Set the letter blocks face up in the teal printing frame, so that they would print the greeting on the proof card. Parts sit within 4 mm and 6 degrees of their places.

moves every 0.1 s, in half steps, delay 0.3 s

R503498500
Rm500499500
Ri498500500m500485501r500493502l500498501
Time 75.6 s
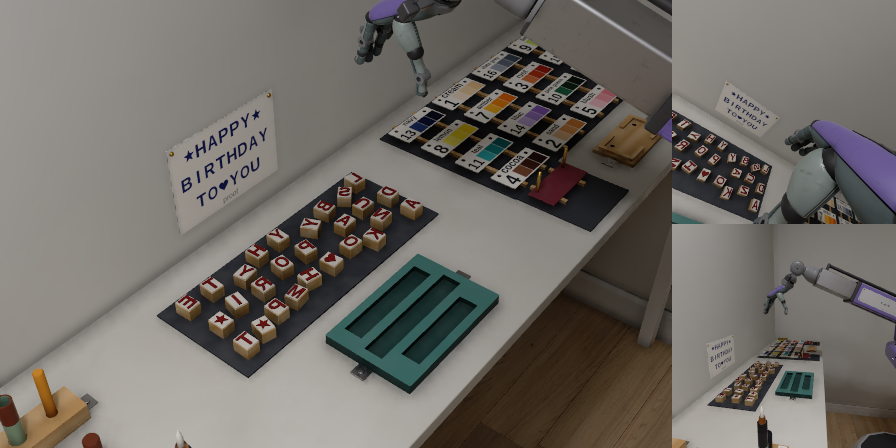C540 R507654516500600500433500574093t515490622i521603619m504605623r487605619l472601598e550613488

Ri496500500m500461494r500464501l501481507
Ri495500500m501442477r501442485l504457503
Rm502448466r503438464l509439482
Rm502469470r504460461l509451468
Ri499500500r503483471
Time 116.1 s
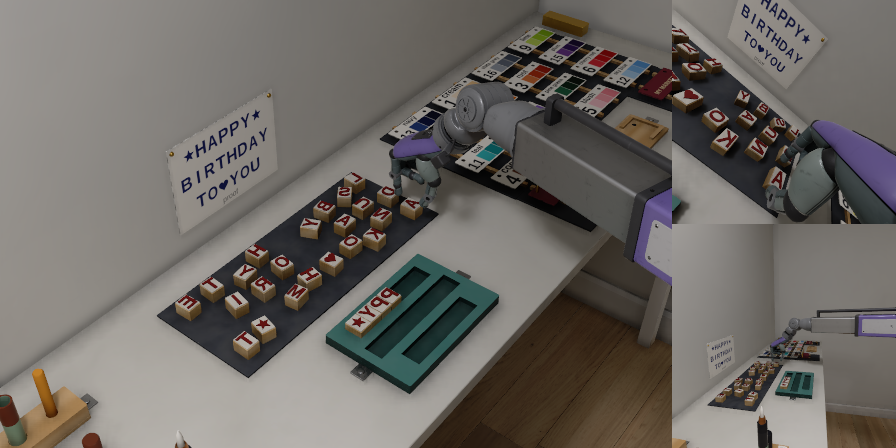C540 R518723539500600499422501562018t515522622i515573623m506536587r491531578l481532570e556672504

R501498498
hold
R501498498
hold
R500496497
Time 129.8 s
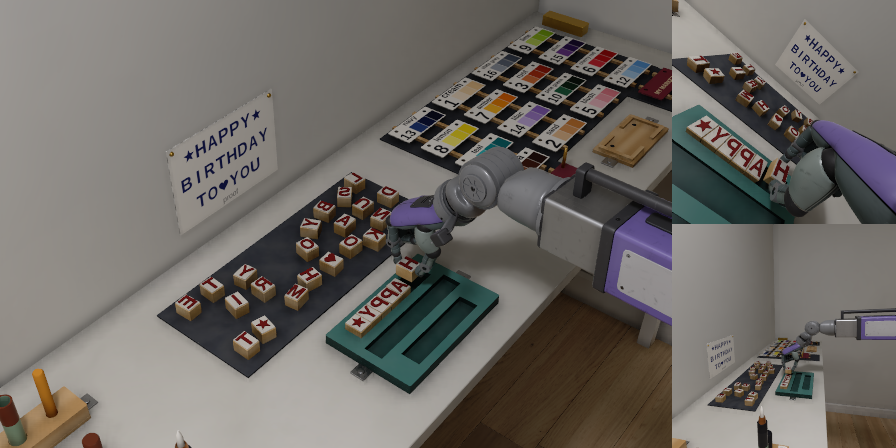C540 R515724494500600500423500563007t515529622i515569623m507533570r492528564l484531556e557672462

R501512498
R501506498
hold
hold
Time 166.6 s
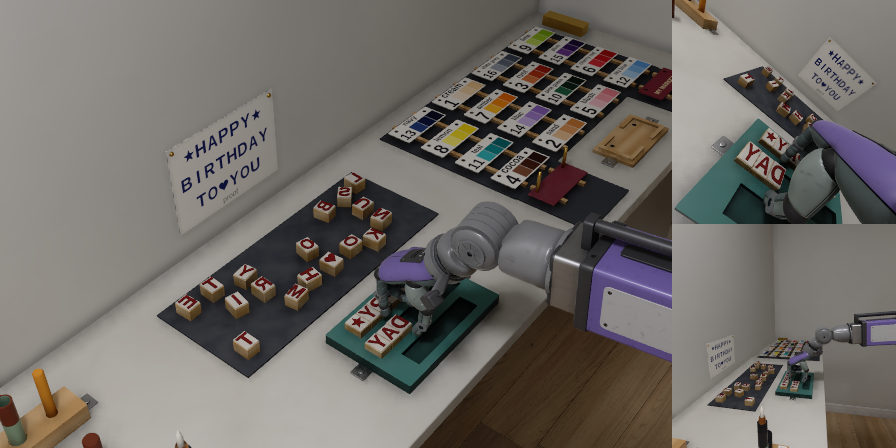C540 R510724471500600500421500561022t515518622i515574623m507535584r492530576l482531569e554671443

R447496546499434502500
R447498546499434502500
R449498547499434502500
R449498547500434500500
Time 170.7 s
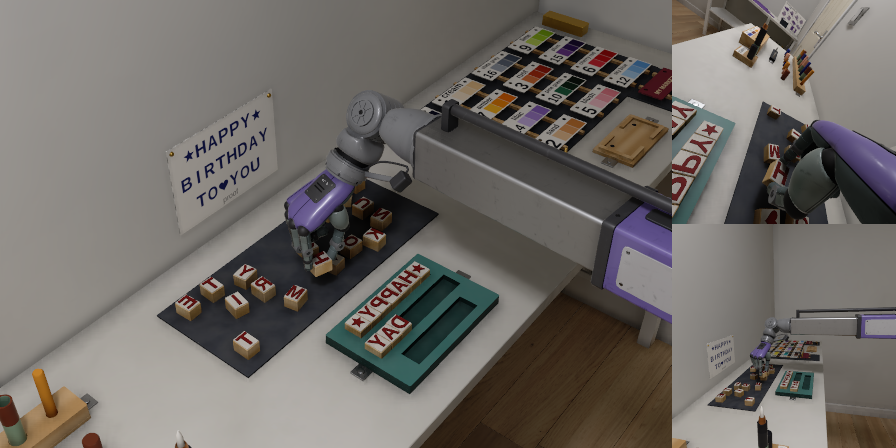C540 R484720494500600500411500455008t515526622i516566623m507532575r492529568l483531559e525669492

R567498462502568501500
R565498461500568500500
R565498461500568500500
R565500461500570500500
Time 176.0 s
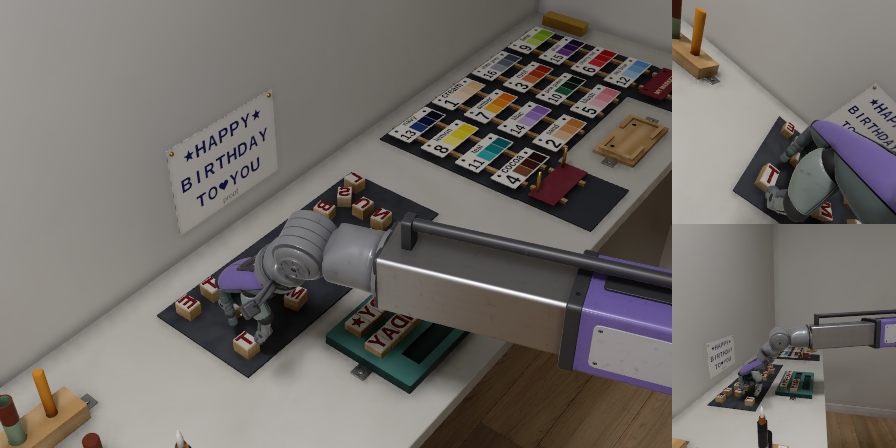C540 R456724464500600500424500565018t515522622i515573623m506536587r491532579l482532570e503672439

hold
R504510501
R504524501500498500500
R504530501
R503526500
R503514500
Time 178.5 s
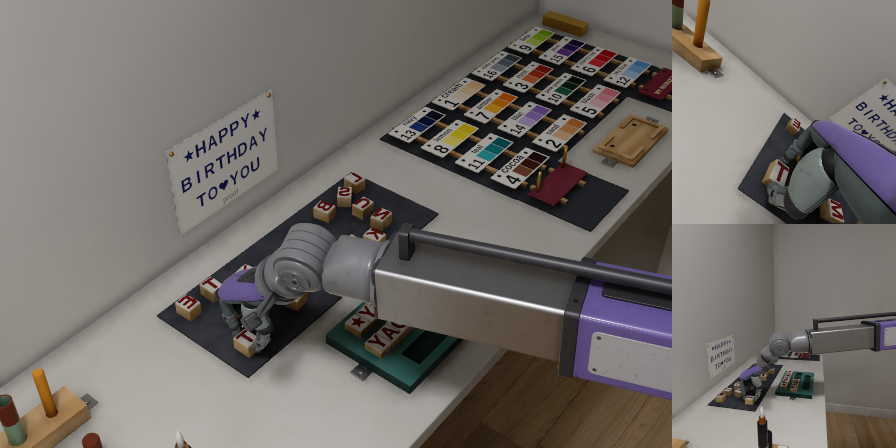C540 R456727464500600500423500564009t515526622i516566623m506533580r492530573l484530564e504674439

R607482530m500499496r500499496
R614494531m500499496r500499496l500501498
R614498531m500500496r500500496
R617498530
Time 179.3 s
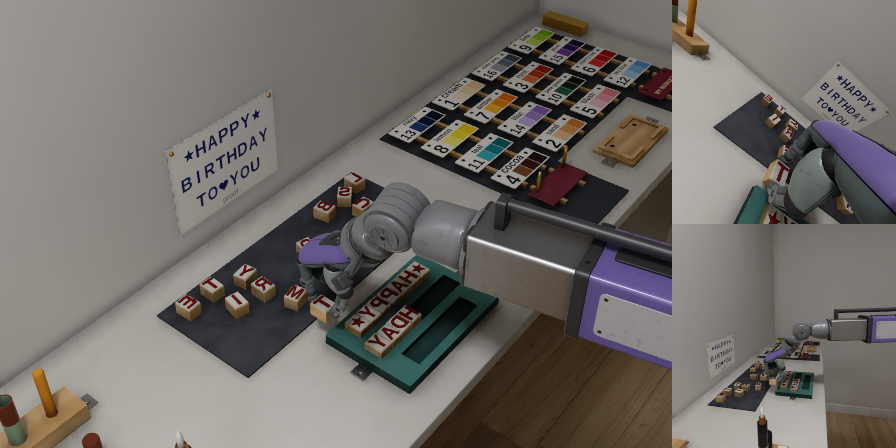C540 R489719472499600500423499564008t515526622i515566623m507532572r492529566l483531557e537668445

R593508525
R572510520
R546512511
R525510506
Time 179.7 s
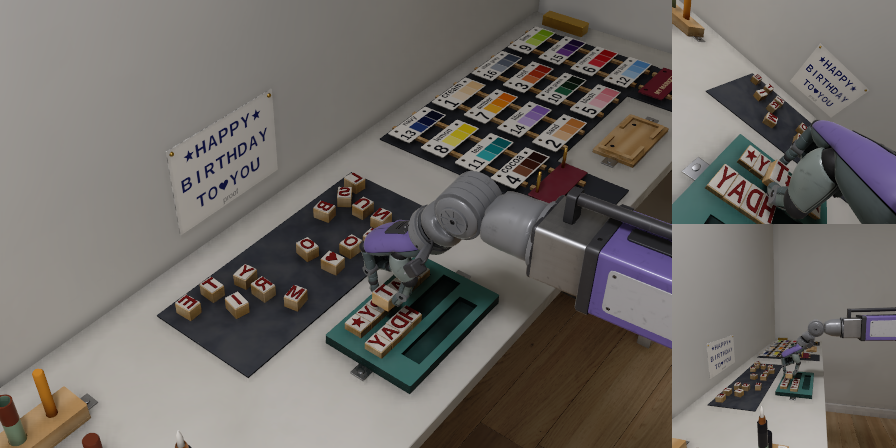C540 R510719478499600500423499564008t515526622i515566623m507532570r492528564l483531556e556669448

R510504503
hold
R502498501
hold
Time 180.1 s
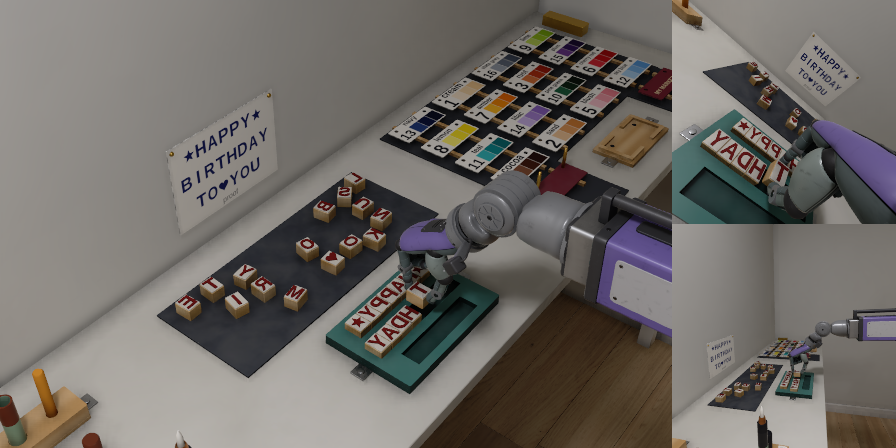C540 R518722480500600500423500564008t515526622i515566623m507532570r492528564l483531556e561670449

R501500498
R500510500
R502520501
R502524501
R502520501
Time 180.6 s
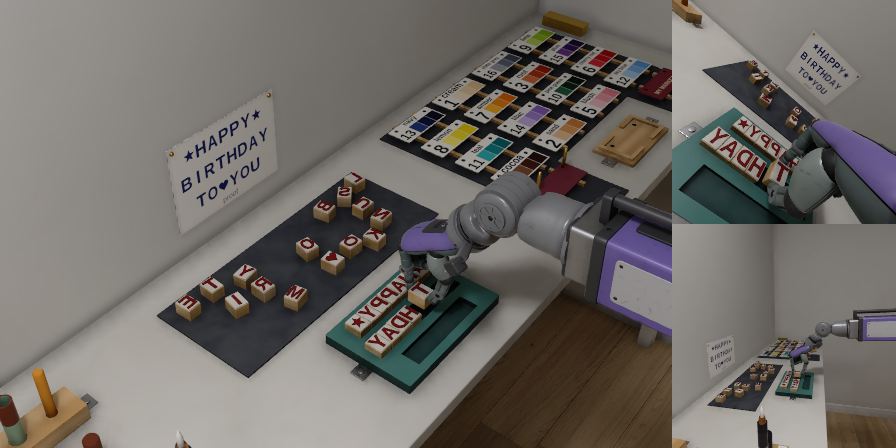C540 R518722480500600500423500564008t515526622i515566623m507532570r492528564l483531556e561671449

R500516500
R498512499
R501508498
hold
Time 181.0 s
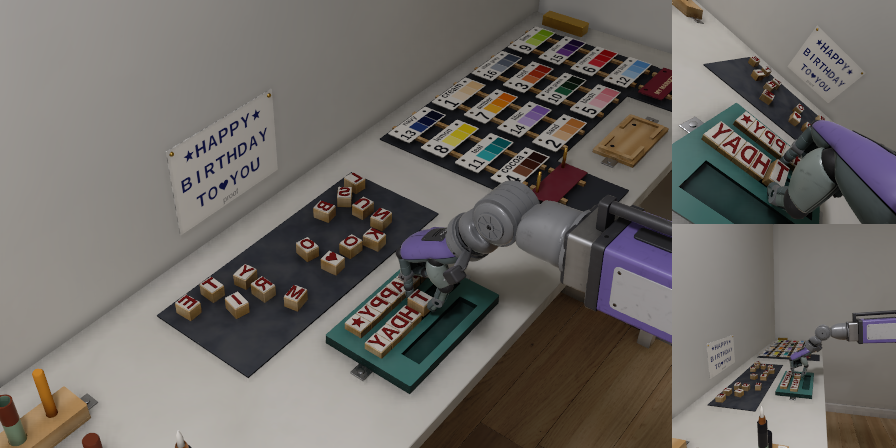C540 R518726480500600500423500564008t515526622i515566623m507532570r492528564l483531556e561674449

hold
hold
R501502498t501506498i501495499
R500506497t499500500i500501500r500499500
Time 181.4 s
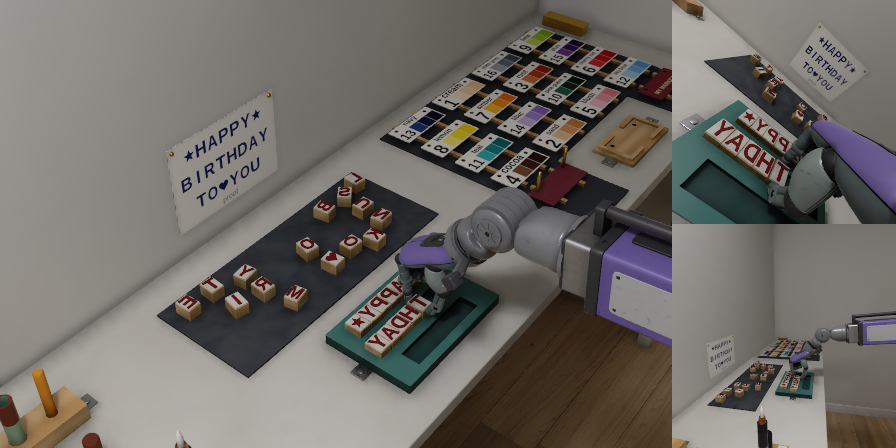C540 R518728480500600500423500564008t515526622i515566623m507532570r492528564l483531556e561675449

Rt500499500r500500501
Rt500499500r500501500
Rt501498500i500499500r500500499
Ri500501500r500500499
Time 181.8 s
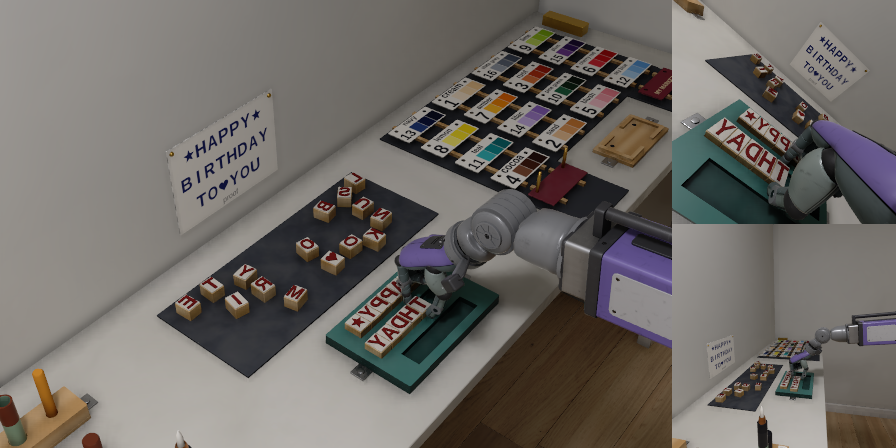C540 R518729480500600500423500564010t515526622i515568623m507532570r492528565l483531556e560676449

R503500500t501494500i500504500m500500501r500500501
R504500498t501494500i500506500m500500503r499501506l500500505
R507498497t500493501i500504500m499502511l500499507
R505496496m499501508l499501508
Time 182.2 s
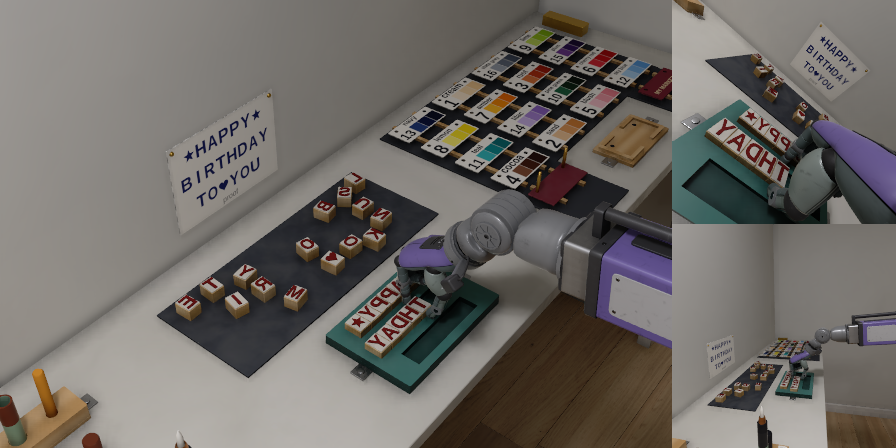C540 R518729480500600500423500564012t515524621i515569623m507532570r492528565l483531556e560676449

R504486498t500497501m500501508r500502505l500501505
R500474500t500502500m500501506r500502505l500501503
R486462505t500504500l500500505
R467460508r500501503l500500505
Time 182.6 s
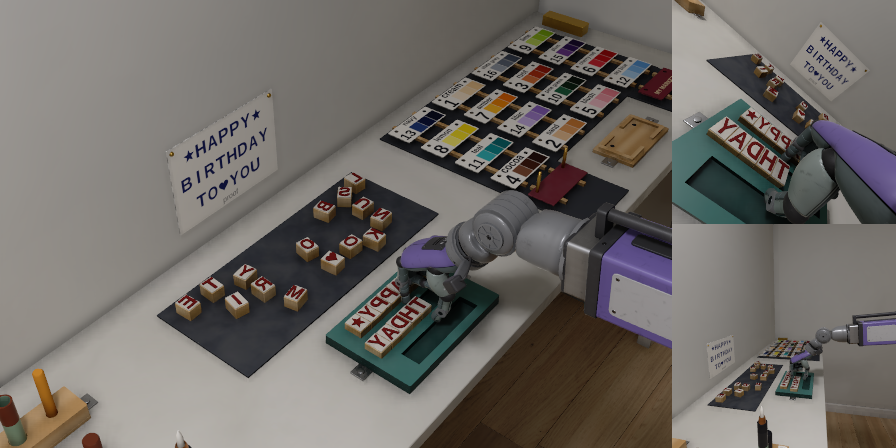C540 R518728479500600500423500564021t515518622i515574623m506533579r492530572l482531564e561675448

R438470514500502500500m500501503r500500503l500501505
R413484518500504500500m500501502
R392494523500504500500
R386498524500504500500m500502501
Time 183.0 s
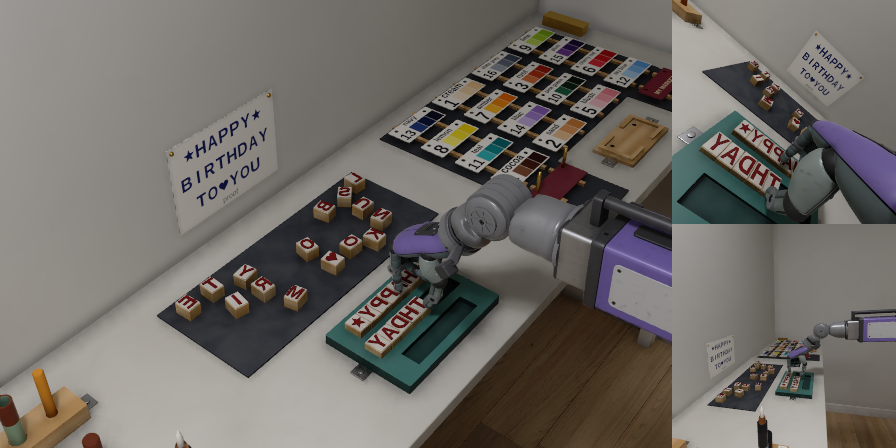C540 R512722481500600500423500564018t515521622i515574623m507534584r492531577l482531569e555670450

R385498525
R386498524500504503500
R385498525500504503500
R386500524502504501500
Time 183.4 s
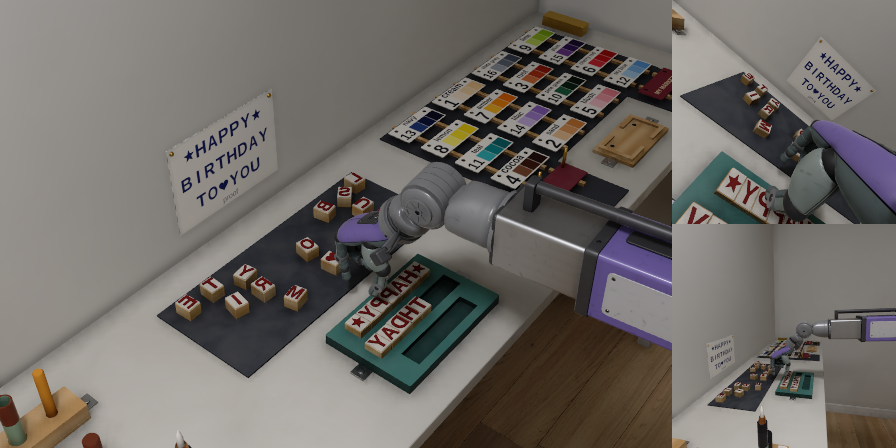C540 R491721485501600499425501566018t515521622i515573623m507536586r492531578l482532570e534670455

R400504522502504501500
R417508516
R443510513
R467510508
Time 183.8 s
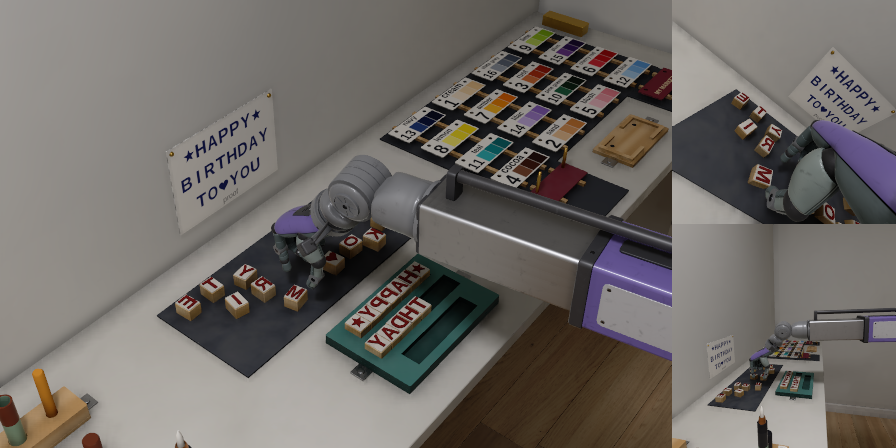C540 R469721490501600500427501568019t515521622i515573623m507537586r492531578l482532570e513670460

R488506503
hold
hold
hold
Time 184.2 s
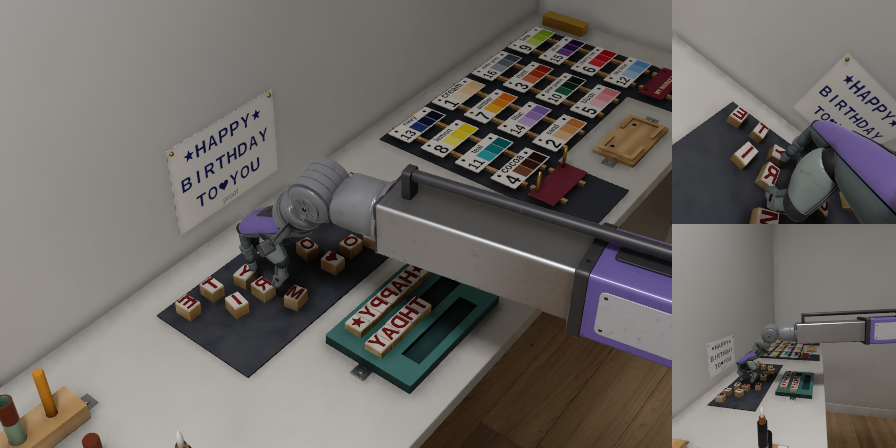C540 R460724492500600500427500569019t515521622i515573623m507537586r492531578l482532570e505672463

hold
hold
R503496500
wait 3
R503510500
R504524501500498500500
R504530501
R503524500
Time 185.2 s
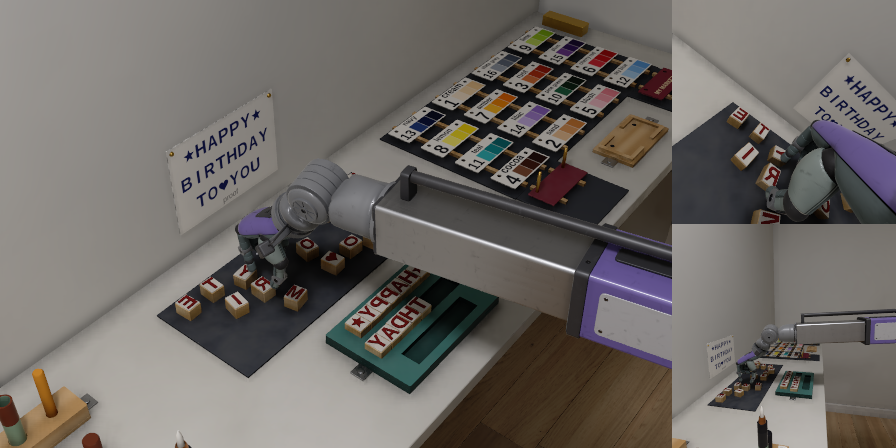C540 R460724492500600500427500569019t515521622i515573623m507537586r492531578l482532570e505673462

R503514500
hold
R503498500
hold
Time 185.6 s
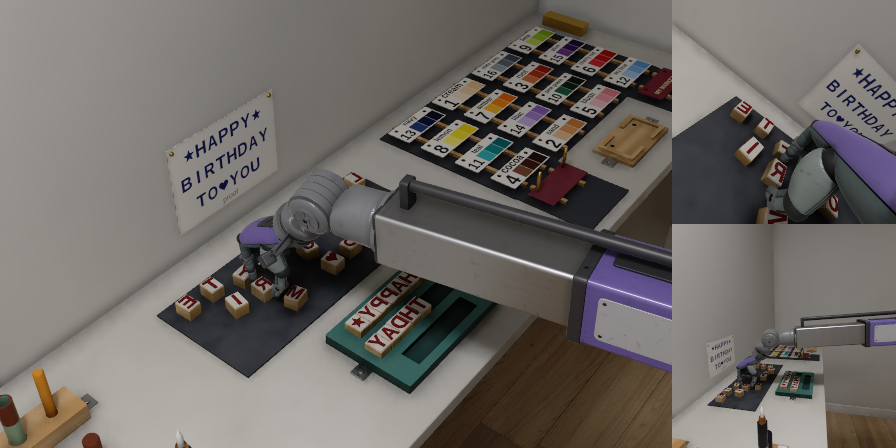C540 R461729492500600500427500568019t515521622i515573623m507537586r492531578l482532570e505677463

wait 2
Rt500503500i500499500
Rt500506500i500496500
hold
Rt500506500i500495500
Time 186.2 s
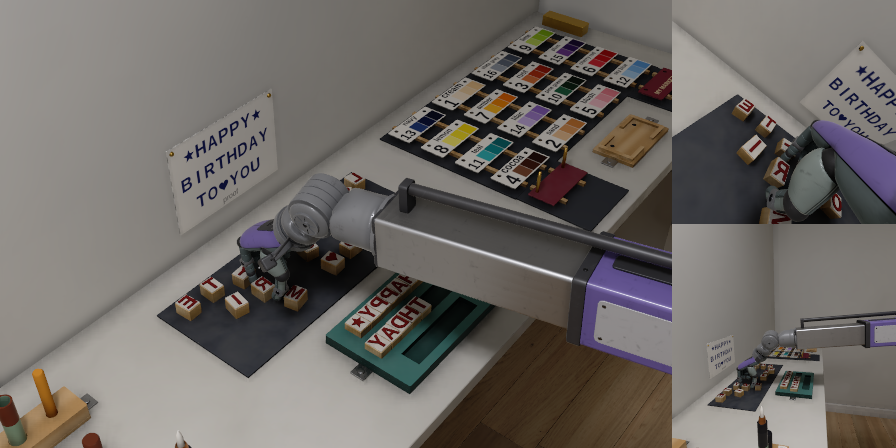C540 R461730492500600500427500568018t515522622i515573623m507537586r492531578l482532570e505677462

Rt500505500i500495500
Rt500502499i500498500
Rt500506498i500494499m500499499r500500498
Rt501510496i502490498m500498496r500499496l501500497
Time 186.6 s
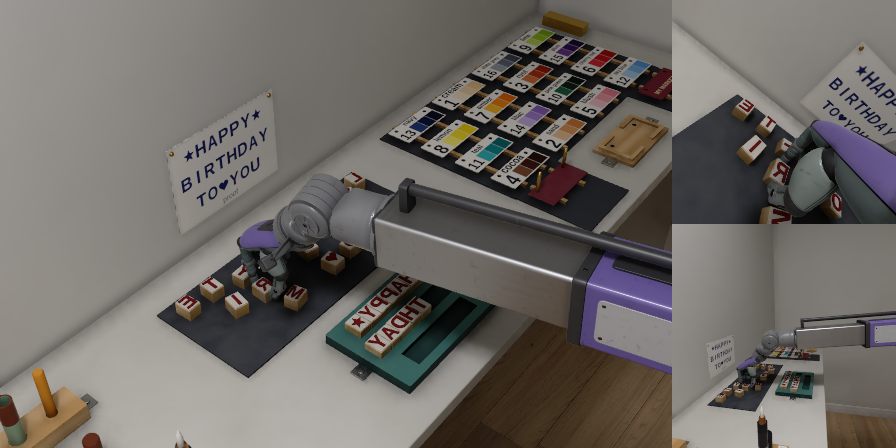C540 R461730492500600500427500568011t515527623i515570623m507537586r492531578l482532570e505677462

R503496500t501513496i502487498l502499496
R503490500t501512496m500498496r500499496
R503480500m500498496r500499496l501499496
R504464501m500498496r500499496l501499496
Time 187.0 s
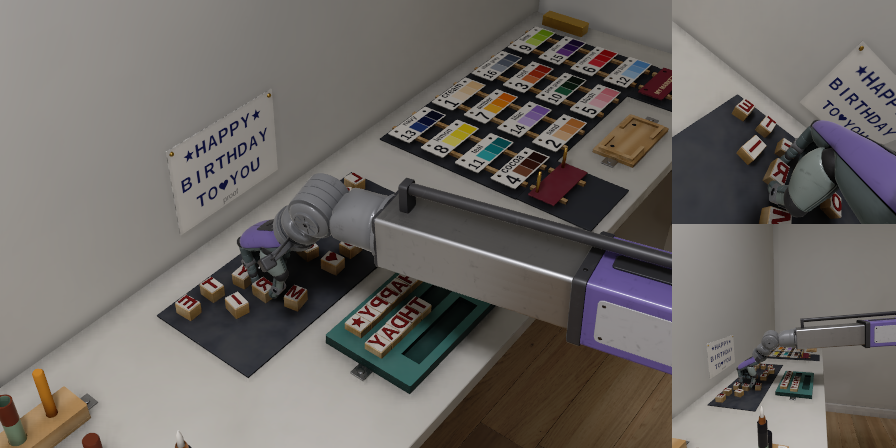C540 R461730492500600500427500568008t515528622i516569623m507535583r492531576l483532567e505677462

R510452500m500499496r500499496l501499496
R537452497m500499496r500499496l501500496
R566458494500498500500m500499496r500499496
R597474489m500499496r500499496l500500498
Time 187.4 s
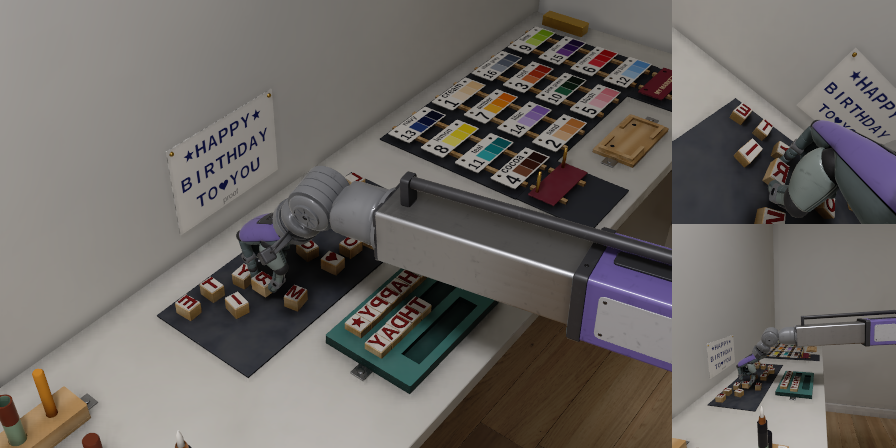C540 R461724492500600500427500568007t515528622i516568623m507533579r492529572l484530563e506673462

R610486488500496500500m500499496r500499496l500500498
R615494487
R617496488m500500497r500500496l500501499
R618498487498498499500
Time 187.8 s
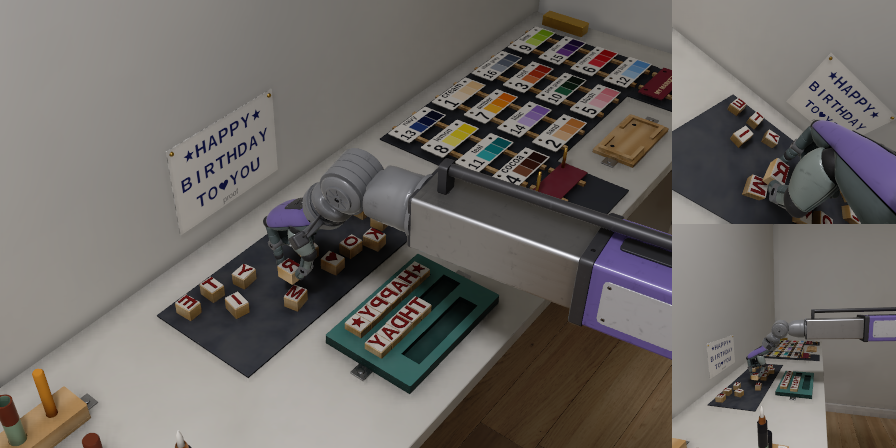C540 R476719490500600500426500567007t515528622i516568623m507532574r492528568l483530559e521668460

R617498488498496499500
R615500487m500501498r500501497l501500500
R611502489500498500500
R601506490500498500500
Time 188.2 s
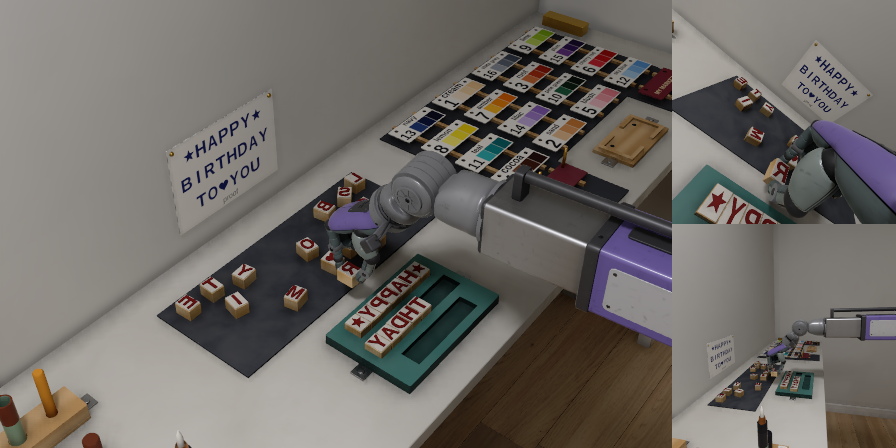C540 R498719487500600500424500565007t515528622i516568623m507532571r492528565l483531557e542668457

R585508492
R556510494
R535510496500498497500
R516508499
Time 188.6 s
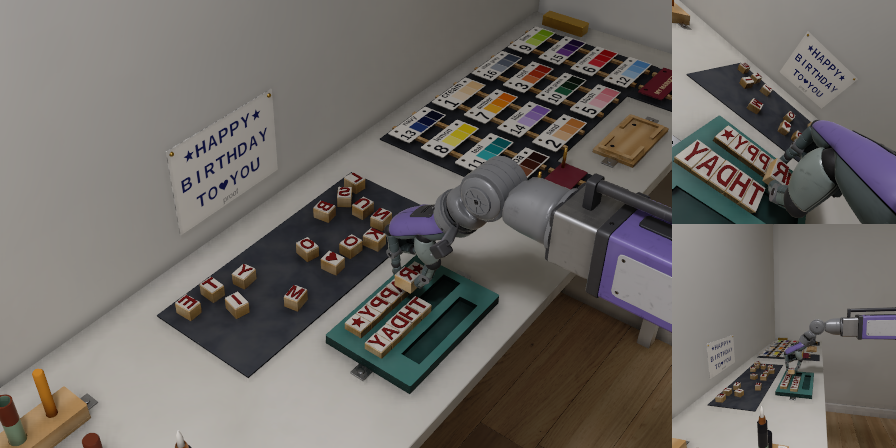C540 R518720485499600500423499564007t515528622i516568623m507533570r493529564l483531557e560669453

hold
hold
hold
hold
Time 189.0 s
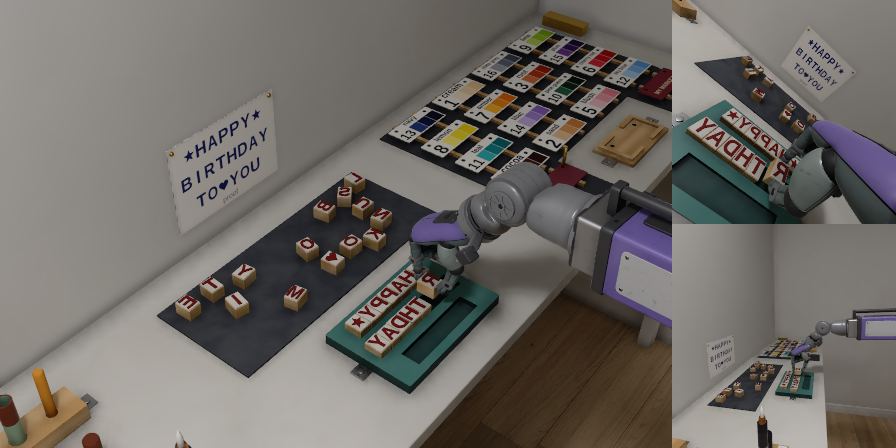C540 R522722485500600500423500564007t515528622i516568623m507533570r493529564l483531557e564670453

hold
hold
R500500500
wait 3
R504508498
R504518498
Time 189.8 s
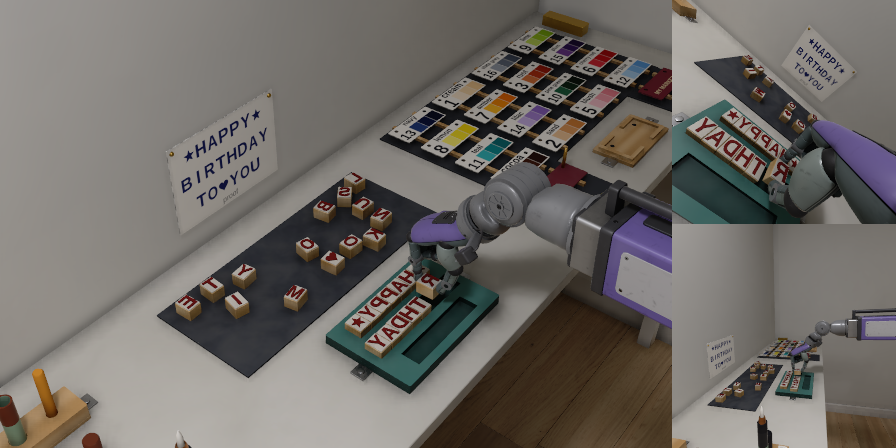C540 R522722485500600500423500564007t515528622i516568623m507533570r493529564l483531557e564670453

R504524498
R503522500
R501518498
R500512500t502511497
R501506498
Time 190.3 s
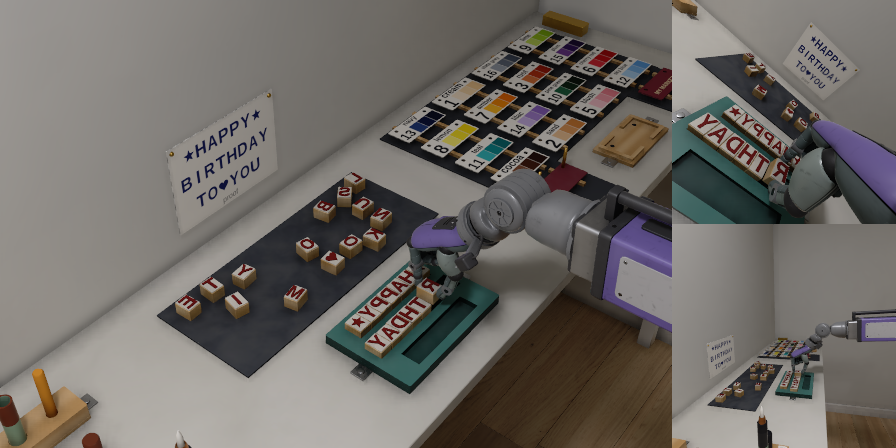C540 R522725485500600500423500564007t515528622i516568623m507533570r493529564l483531557e564673453

R501502498
R501500498
hold
hold
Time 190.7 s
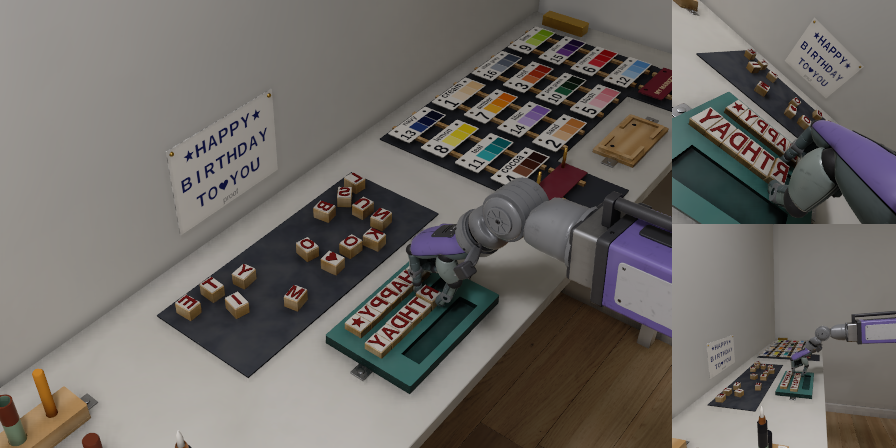C540 R522728485500600500423500564007t516528622i516568623m507533570r493529564l483531557e564675452

R501502498t501506499i501494499r500500499
R501506498t500499500i500499500r500500501l500500501
R501506498i500501500r499500500l499500500
Rr500500499l500500499
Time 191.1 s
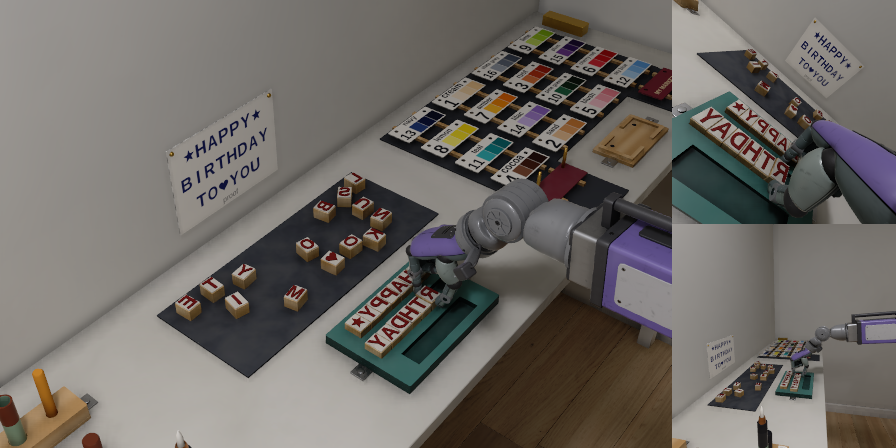C540 R522728484500600500423500564007t516528622i516568623m507533570r493529564l483531557e564675452

Rt500499500i500501500r500500499l501500500
Rl501500500
Rt501495500i500504500
Rt501494500
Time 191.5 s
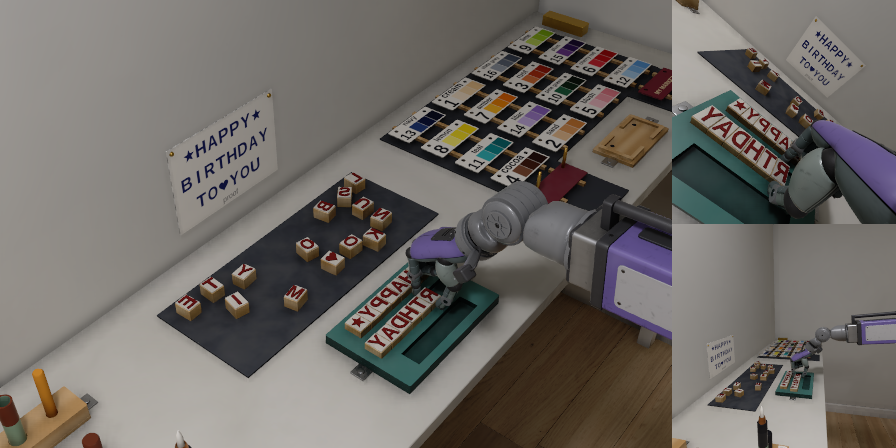C540 R522729484500600500423500564010t515527622i515571623m507533570r493529564l483531556e564676452

R503498500t501493500
R503494500i500501500
R503486500
R498474499t500501500
R486464499500502500500t500502500m500500501r500500501l500500501
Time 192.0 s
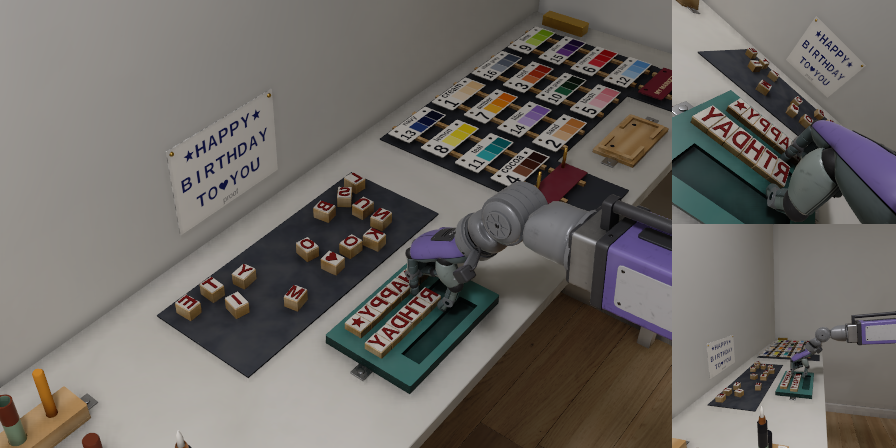C540 R522729484500600500423500564017t516521622i516574623m507533570r493529564l483531556e564676452

R466460500500504500500i500499500m500502505r499501506l500500505
R436470500500506500500t499501501m500501510l500499507
R408484500500508500500m499502512l499501507
R388494501502510501500t499500500m500501507r500501503l500501505
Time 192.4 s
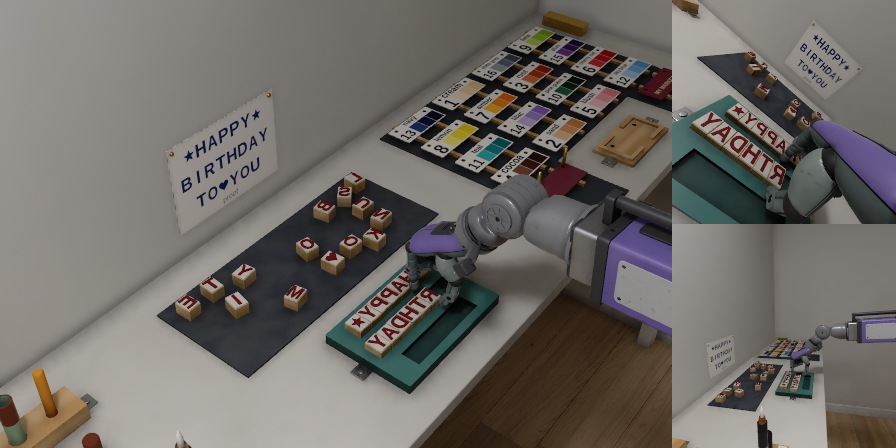C540 R520724484500600500423500564017t516521622i516574623m507533570r493529565l483531557e561671452

R382498499502510501500m500502505r500501503
R382498499500510503500m500501503r500501503l500501502
R382498499499510502500m500501503r499501503l500501502
R381498500499512502500m499501503r499501503l500501502
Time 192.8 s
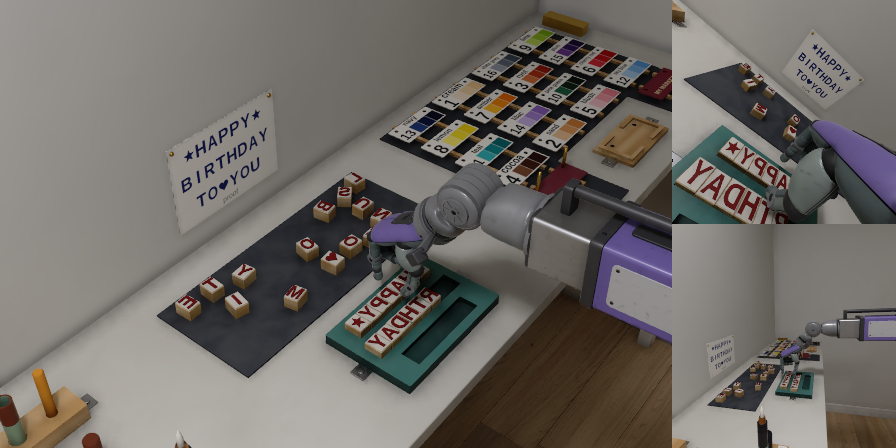C540 R502721484500600500427500568017t515522622i516574623m507535582r492530572l482531564e542670453

R382498499500512500500l500501503
R382498499502510501500r500500502
R384500497502510501500m500500501l500501502
R395504498500508503500r500500501l500500502
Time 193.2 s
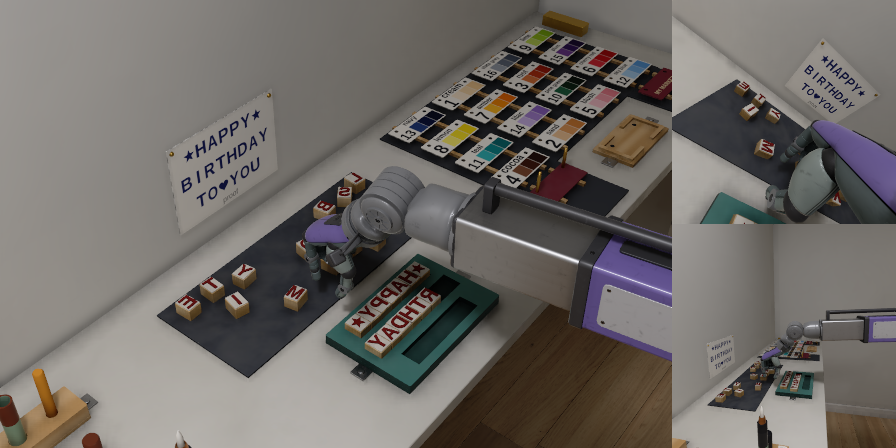C540 R479721484500600499432501574018t515522622i516573623m506536585r491531576l482532566e519670453

R414506499500508503500
R443510501
R467510501500504500500l500500501
R488506499l500500501
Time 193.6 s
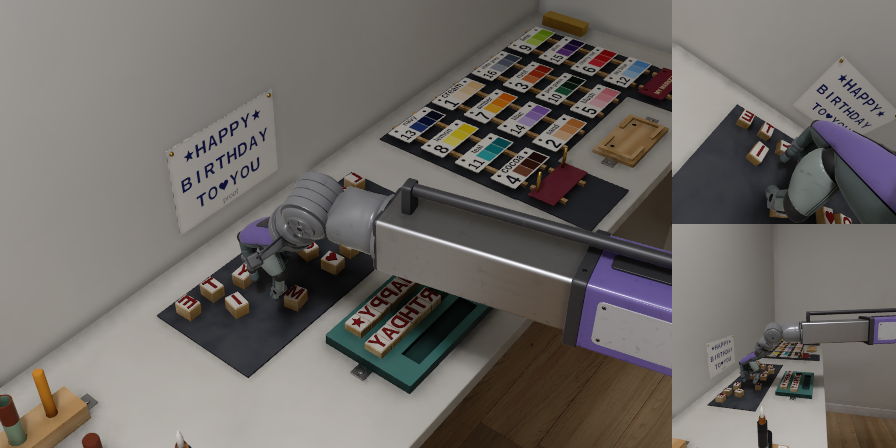C540 R457722484500600500437501578018t515522622i516573623m506536587r491531578l482532569e498671453

hold
hold
hold
Rl501500501
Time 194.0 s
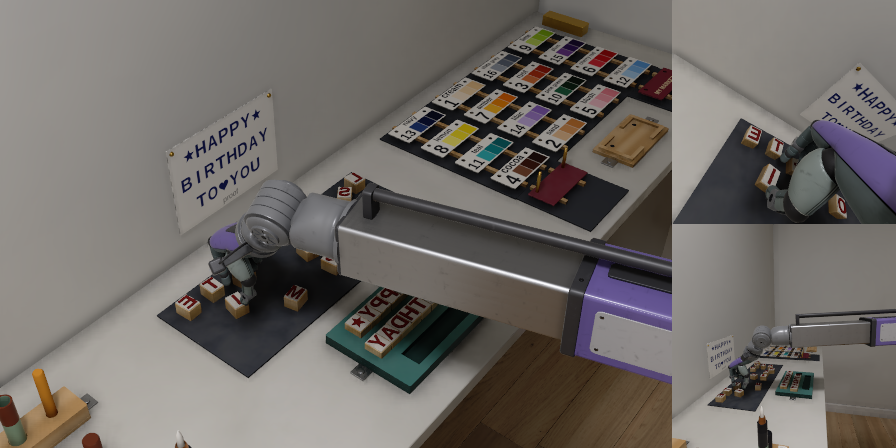C540 R451724484501600500439501579018t515522622i516573623m506536587r491532578l482532570e493672453

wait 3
R504510501502498501500
R504524501502496501500
R504530501
R502524501
R503514500
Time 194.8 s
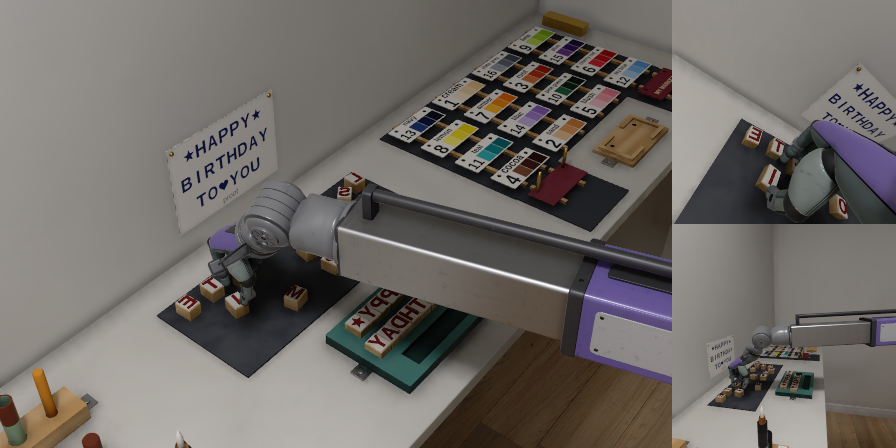C540 R451725484500600500438500579018t515522622i516573623m506536587r491532578l482532570e494674453

hold
hold
hold
Rt500501500i499495500
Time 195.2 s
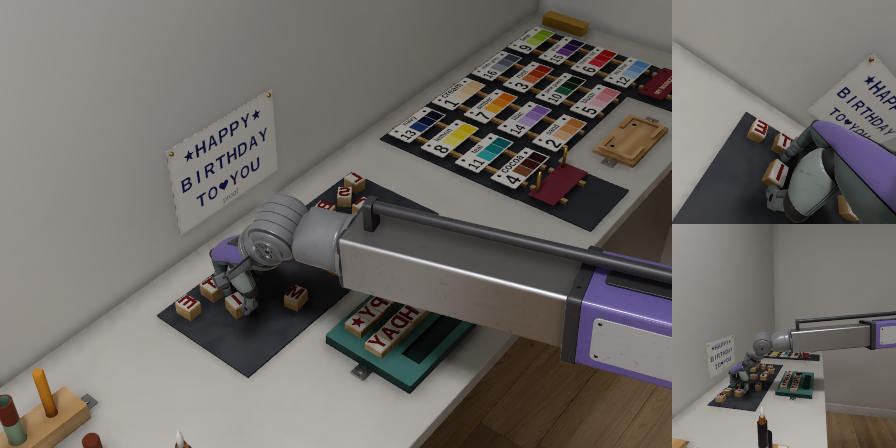C540 R451730484500600500438500578018t515522622i516573623m506536587r491532578l482532570e494677453

Rt500505500i500492499
Ri500492499
Rt500504500i501494499
Rt500501499i500501500
Rt500506498i500496499m500499498r500499498l500500499
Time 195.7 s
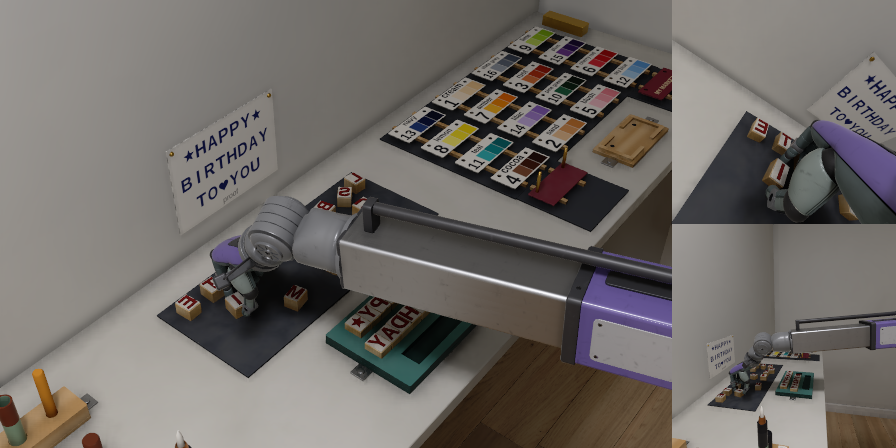C540 R451730484500600500438500578013t515524622i515568623m506536587r491532578l482532570e494677453

Rt501511497i501491499m500498496r500499496l501499496
Rt501511497i501489498l502499496
R502496501m500498496r500499496l502500496
R502490501t501511498i502488498m501498496r500499496l502500496
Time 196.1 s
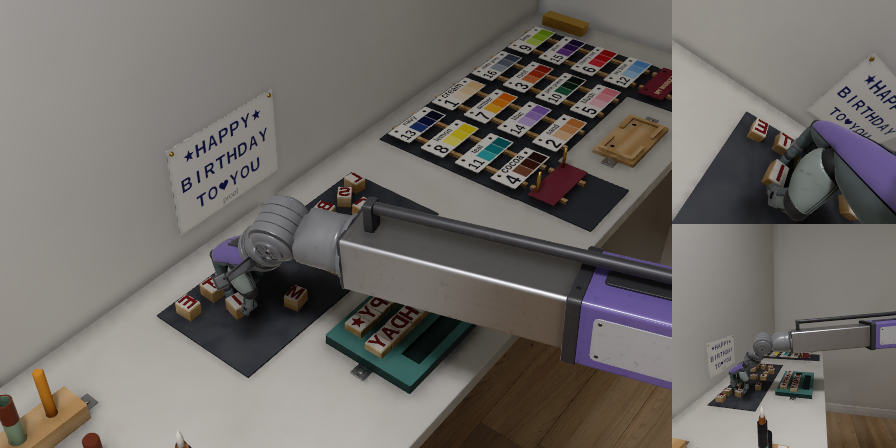C540 R451730484500600500438500578011t515525621i515567622m506536586r491531578l482532569e494677453

R503480500m501498496r500499496l501499496
R506464499m500499496r500499496l501499496
R512452501t501512497m500499496r500499496l500499496
R539450504499498502500i501490498m500499496r500499496
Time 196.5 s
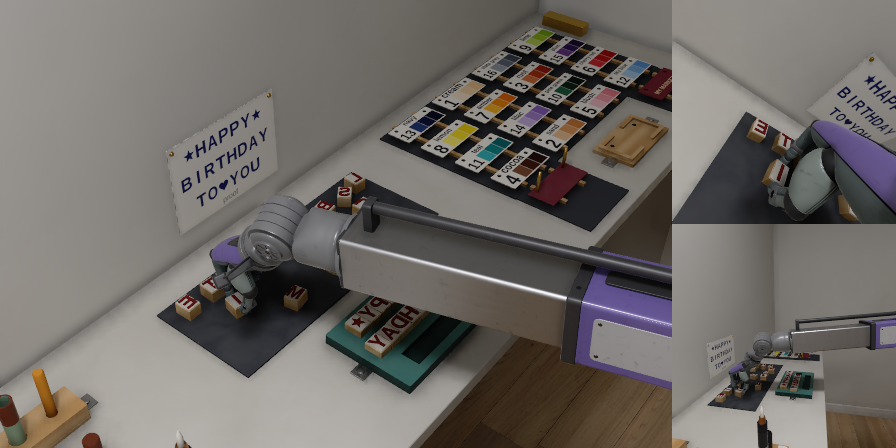C540 R451729484500600500438500578009t515526621i515566623m507533581r491530573l484531564e494676453

R570458506499494502500m500499496r500499496l500500498
R600476508500492500500m500499496r500500496l500501498
R615488509500492500500m500500496r500500496
R619494510500492500500
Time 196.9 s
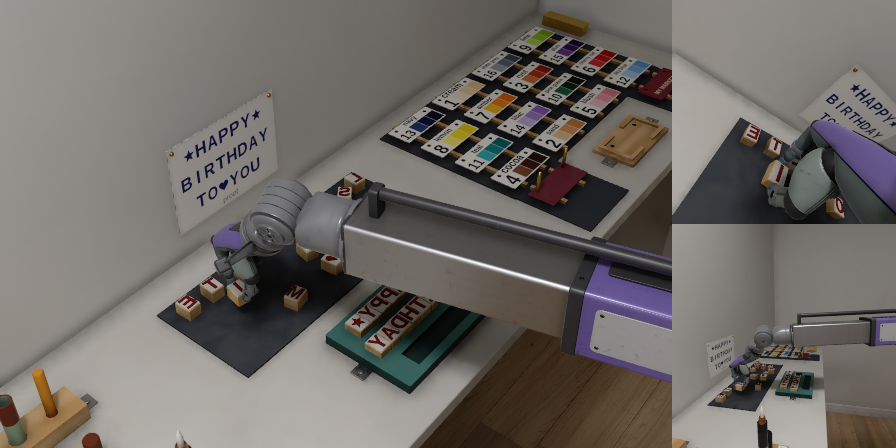C540 R455721484500600500437500578008t515525622i516566623m507532576r491529569l483530559e501669454

R620496508498490499500m500501498r500500496
R619498510498490499500m500501498
R619498510498490499500
R619498510500492500500
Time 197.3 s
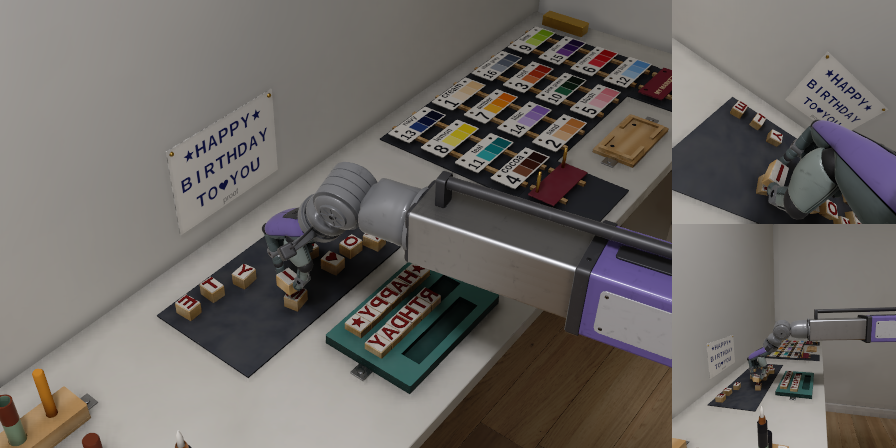C540 R476719486499600500433499574008t515526622i516566623m507532572r492529566l483531557e522668455

R619498510501492498500
R619500510501492498500
R617502508498490499500
R605506509498492499500
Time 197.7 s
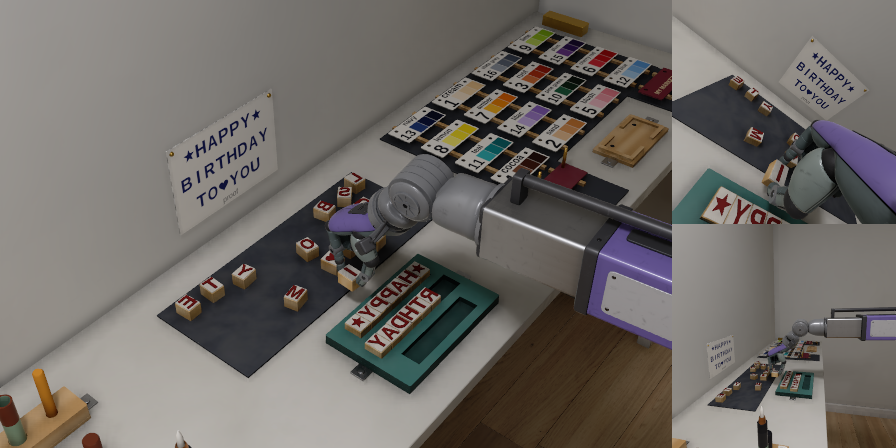C540 R498719487499600500428499570008t515526622i516566623m507533570r492529565l483531556e544668456

R589508507500494500500
R560512506501496498500
R538512503
hold
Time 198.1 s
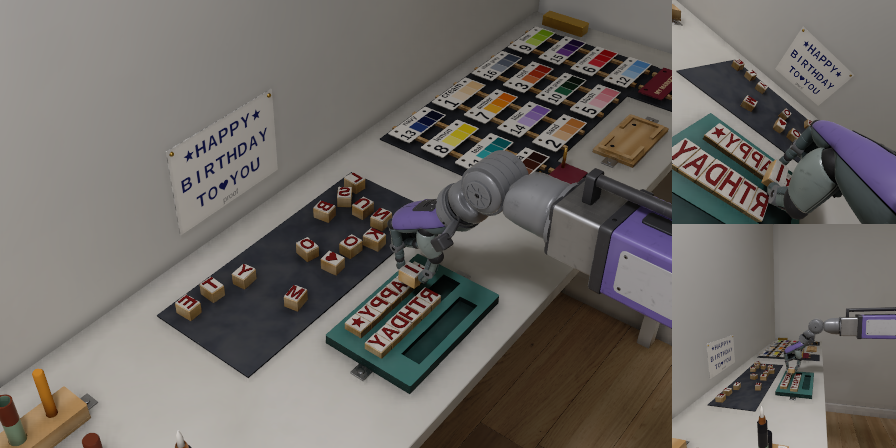C540 R520720489499600500424500565008t515526622i516566623m507533570r492529565l483531556e563669456

hold
hold
hold
hold
